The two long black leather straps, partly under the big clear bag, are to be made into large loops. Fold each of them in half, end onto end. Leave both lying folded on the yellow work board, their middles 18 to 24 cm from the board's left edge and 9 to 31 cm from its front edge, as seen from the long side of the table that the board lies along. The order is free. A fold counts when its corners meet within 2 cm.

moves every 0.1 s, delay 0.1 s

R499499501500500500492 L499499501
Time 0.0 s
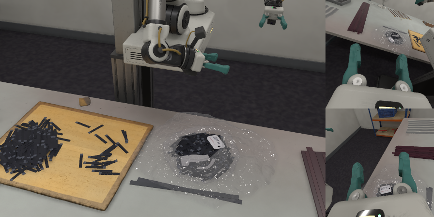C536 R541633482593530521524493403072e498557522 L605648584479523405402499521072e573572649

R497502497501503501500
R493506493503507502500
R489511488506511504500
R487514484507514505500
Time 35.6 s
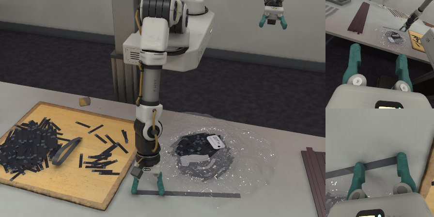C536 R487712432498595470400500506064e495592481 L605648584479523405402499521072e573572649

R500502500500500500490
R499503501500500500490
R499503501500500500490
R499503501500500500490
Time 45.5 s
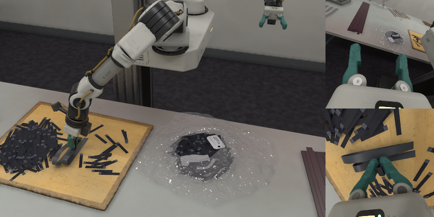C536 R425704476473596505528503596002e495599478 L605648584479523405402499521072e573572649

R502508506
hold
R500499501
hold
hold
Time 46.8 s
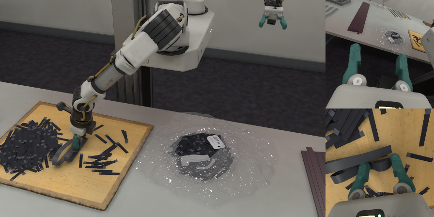C536 R428707486477595519529488595042e497604476 L605648584479523405402499521072e573572649

hold
hold
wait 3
R499499497500500500460
R498499492500500500460
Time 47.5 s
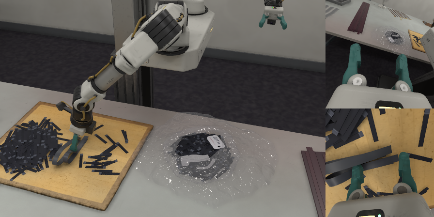C536 R428707486477595519529488595072e497604476 L605648584479523405402499521072e573572649

R496500486499500500460
R494501482498500501500
R495502484494500502460
R497503489489500503460
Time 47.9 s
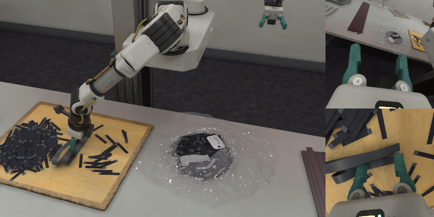C536 R426708480476596518529490595027e497607476 L605648584479523405402499521072e573572649

R498504494485500504500
R499503499485500504500
R499503501489500503500e470476516
R500503501495500502500
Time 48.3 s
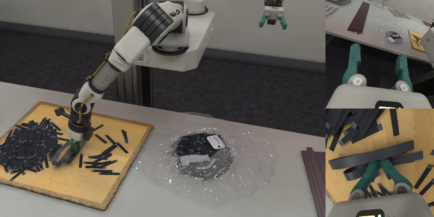C536 R425710478471596500529509595000e487597481 L605648584479523405402499521072e573572649

R500502501498500501500e489494506
Re495499502
R500503500
hold
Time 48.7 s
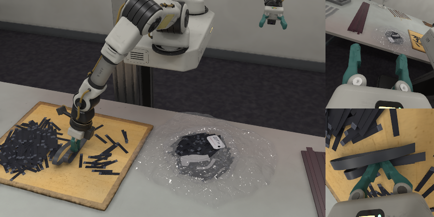C536 R425710478470595497529513595000e485595482 L605648584479523405402499521072e573572649

hold
R499502494500500500540
R498501488500500500540
R497500481500500500540
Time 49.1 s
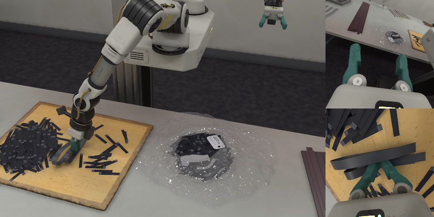C536 R425710477470595497529513595000e485596482 L605648584479523405402499521072e573572649

R496499479500500500540
R498500482500500499540
R500503490501500499536
R500505495503500499500
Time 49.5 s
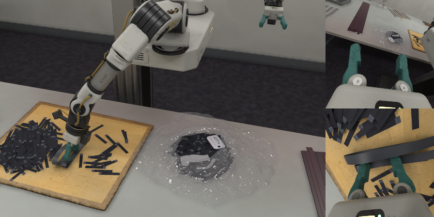C536 R424708470470595497529513595047e490600479 L605648584479523405402499521072e573572649

R500506499505500498500
R501506500508500497500
R501507501510500497500
R500509501510500497500
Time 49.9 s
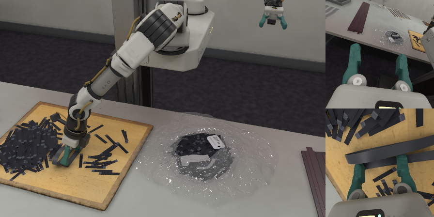C536 R424709469472596503529505595064e494606476 L605648584479523405402499521072e573572649

R500510501509500498500
R501510502506500498500
hold
hold
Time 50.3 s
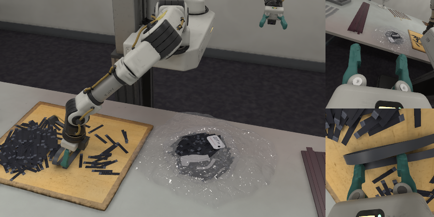C536 R424709468474596512529496596065e496611475 L605649584479522405402499521072e573572649

R500510502
hold
hold
hold
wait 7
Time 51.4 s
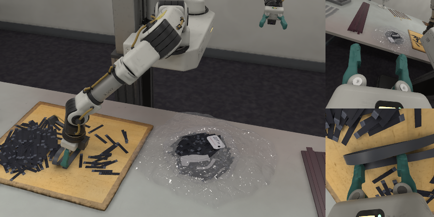C536 R424709468474596511529497596065e496611475 L605648584479523405402499521072e573572649

hold
hold
hold
hold
hold
hold
hold
hold
hold
hold
hold
R501509502
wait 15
R501504502
R501498502
R500490502
R500481502e504488502
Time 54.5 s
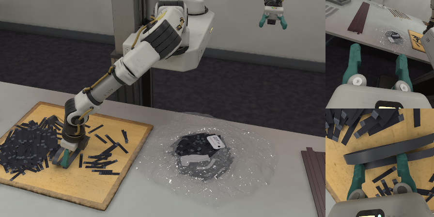C536 R424709468475596513529495595064e497611475 L605648584479523405402499521072e573572649

R500473502
R500468502
R500466501
R500468500
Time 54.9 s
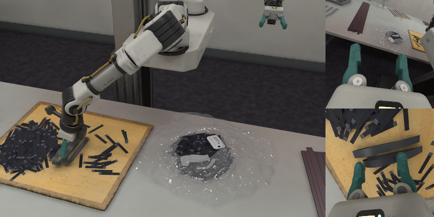C536 R424698469475596514529494595064e499605476 L605648584479523405402499521072e572572649

R500480501
R500492501
hold
hold
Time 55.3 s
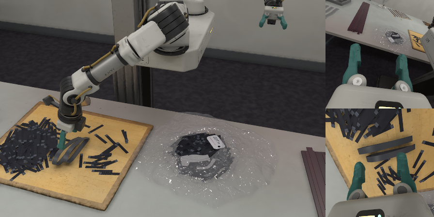C536 R424691469476596514529493595064e501600477 L605648584479523405402499521072e573572649

hold
hold
hold
R500500501
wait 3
R504494504
R509487508
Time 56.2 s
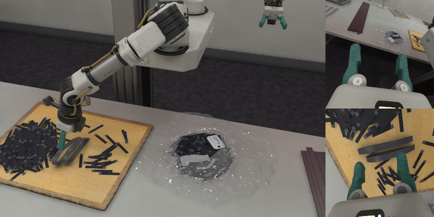C536 R424691469476596515529493595064e502600477 L605648584479523405402499521072e573572649

R513479513
R516473517
R519469519
R520468519e522472516
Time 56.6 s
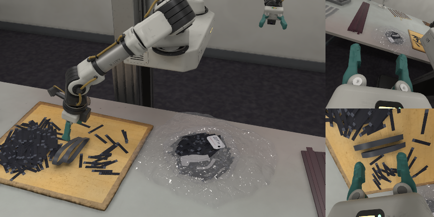C536 R429682474475596514529493595064e509590481 L605648584479523405402499521072e573572649

R519471518e521474517
R517475516
R512482513
R508487509
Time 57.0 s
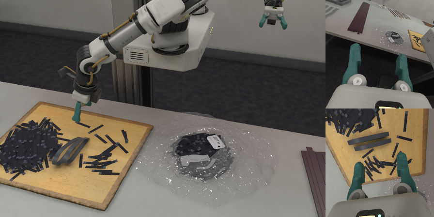C536 R436672480475596514529494596064e515583487 L605648584479523405402499521072e573572649

hold
R501498502
R500499501
hold
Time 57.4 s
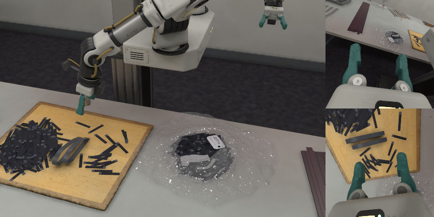C536 R438669482475596514529493595064e518581489 L605648584479523405402499521072e573572649

hold
hold
hold
hold
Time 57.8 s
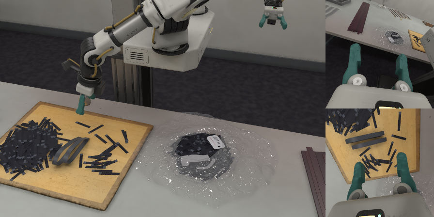C536 R439669482476596514529493595064e518581489 L605648584479523405402499521072e573572649

hold
hold
hold
hold
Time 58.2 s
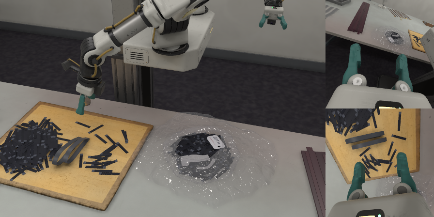C536 R439669482476596515529493595064e518581489 L605648584479523405402499521072e573572649

done
